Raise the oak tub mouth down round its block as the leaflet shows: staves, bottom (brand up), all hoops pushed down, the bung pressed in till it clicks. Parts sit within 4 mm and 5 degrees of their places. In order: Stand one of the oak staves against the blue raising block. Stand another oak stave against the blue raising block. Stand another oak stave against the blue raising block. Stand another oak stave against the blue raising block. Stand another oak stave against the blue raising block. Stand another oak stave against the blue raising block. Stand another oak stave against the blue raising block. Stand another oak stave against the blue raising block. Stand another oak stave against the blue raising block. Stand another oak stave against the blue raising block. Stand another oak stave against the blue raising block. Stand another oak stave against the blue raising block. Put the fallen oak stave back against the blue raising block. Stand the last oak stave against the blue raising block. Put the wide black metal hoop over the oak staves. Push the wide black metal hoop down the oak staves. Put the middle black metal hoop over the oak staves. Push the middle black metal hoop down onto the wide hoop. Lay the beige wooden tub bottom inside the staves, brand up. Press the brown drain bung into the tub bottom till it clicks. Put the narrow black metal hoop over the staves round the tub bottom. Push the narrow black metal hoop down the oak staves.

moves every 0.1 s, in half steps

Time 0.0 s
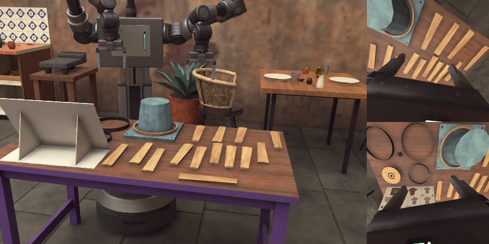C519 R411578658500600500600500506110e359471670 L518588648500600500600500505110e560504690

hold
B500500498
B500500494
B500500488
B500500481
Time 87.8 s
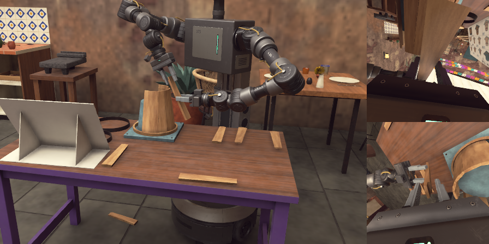C519 R485592643542588478422547540036e426512713 L493608640412506546454500411039e605573585

R509518498
R503506500
R501502502500502500464
R500500500
R500500500500500500500
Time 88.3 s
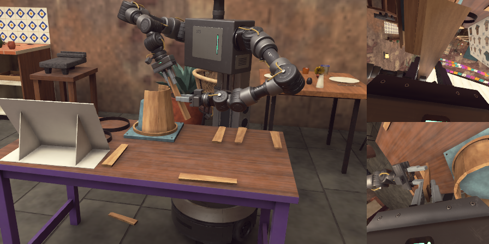C519 R486594643542588478422547541013e426514711 L493608640412506546454500411039e605573585

L500500500
L500500500500500500515
hold
hold
R500498500
L503500500
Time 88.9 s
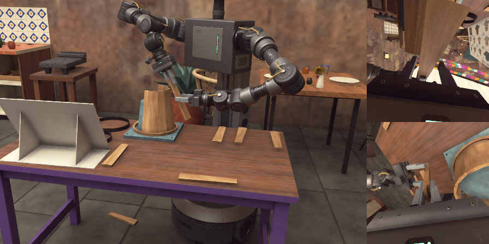C519 R486594643542588478422547541013e426514711 L493608640412506546454500411054e605573585

L521498490e516486500
L537496479496500498500
L545492470485500492500
R501498507500496503500 L542488469474502485500
R502492527499484511500 L526484472462506477500
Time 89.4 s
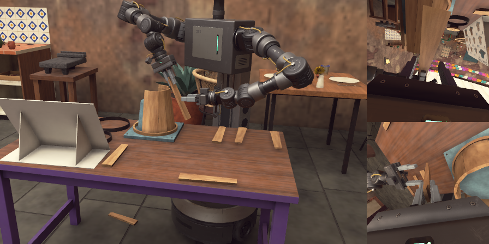C519 R486594644542588479421547540013e427513711 L501607634412515546453494412054e614564585

R503484550498470520500 L512482477451510471500
R504474576499454530500 L505480478446512467500
R505468595501442536500 L506480476447516466500
R507470604506434537500 L508478475449518465500e448422479
R505484598510436533500 L509480474450520463500
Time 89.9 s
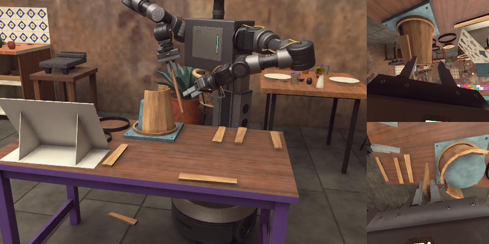C519 R487588664523597493403523501013e434496714 L504602628428558538438471427054e611546582

R503526574508450525500e540470485 L508478472452524462500
R500568550507466515500e525514465 L508478472453526461500
R499588524505484506500 L508478472455528460500
R499584508 L508476472458530457500
R500554503500498500500 L511474472462530456500e388402519
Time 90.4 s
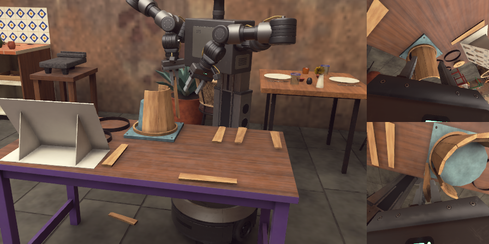C519 R488601675511599503404511476013e439500706 L506597621457587522416471454054e588523580

R501520502 L512472474465532456500
L512472477469532458500
L510474481475528461500e404428542
L507482486483520470500e432438537
L503492492490512482500e460460527
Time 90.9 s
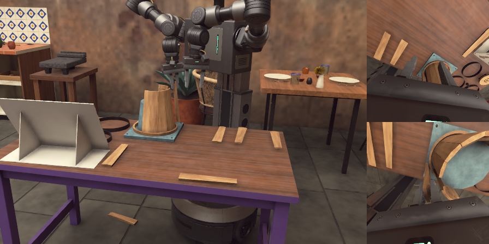C519 R488606675511599502404511475013e439502705 L509589614497600502401497485054e566503588

L503498497e482482513
hold
hold
hold
R494502500
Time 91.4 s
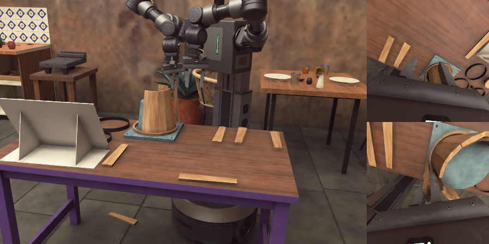C519 R488606675510599502404511475013e439502704 L510589614500600500401500487054e563501590

R490506498
R480512496
R474518494
R474520494500502500500
R478520495
